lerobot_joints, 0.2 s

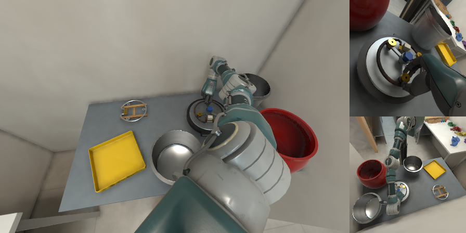R joints 30 62 -19 29 80 -110 -158, 308 -609 102, 0 1 -100, -37 93 1, 18, tips 14 31 123, 24 66 125, 5 63 125, -10 43 56, -22 42 51. Torso joints 774. Base. Head -48 56. Camera 102 -59 733, 37 -41 -83, -74 -67 0
{"j1.pos": 29.6, "j2.pos": 61.9, "j3.pos": -18.6, "j4.pos": 28.6, "j5.pos": 80.1, "j6.pos": -109.8, "j7.pos": -157.7, "grip.pos": 19, "thumb_x.pos": 14.1, "thumb_y.pos": 31.2, "thumb_z.pos": 123.5, "index_x.pos": 23.9, "index_y.pos": 66.0, "index_z.pos": 125.5, "middle_x.pos": 5.4, "middle_y.pos": 63.3, "middle_z.pos": 124.9, "ring_x.pos": -9.7, "ring_y.pos": 43.0, "ring_z.pos": 55.9, "little_x.pos": -21.8, "little_y.pos": 41.9, "little_z.pos": 50.9, "t1.pos": 773.5, "forward.pos": 0.0, "left.pos": 0.0, "turn_left.pos": 0.0, "pan.pos": -48.0, "tilt.pos": 55.9}

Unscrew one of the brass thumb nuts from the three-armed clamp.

{"j1.pos": 30.4, "j2.pos": 61.7, "j3.pos": -19.3, "j4.pos": 28.3, "j5.pos": 79.1, "j6.pos": -109.9, "j7.pos": -158.5, "grip.pos": 4, "thumb_x.pos": 15.9, "thumb_y.pos": 47.1, "thumb_z.pos": 118.4, "index_x.pos": 22.4, "index_y.pos": 54.6, "index_z.pos": 122.4, "middle_x.pos": 5.4, "middle_y.pos": 54.6, "middle_z.pos": 121.7, "ring_x.pos": -9.8, "ring_y.pos": 43.2, "ring_z.pos": 55.7, "little_x.pos": -21.5, "little_y.pos": 41.9, "little_z.pos": 50.9, "t1.pos": 773.7, "forward.pos": 0.0, "left.pos": -0.1, "turn_left.pos": 0.0, "pan.pos": -48.0, "tilt.pos": 55.9}
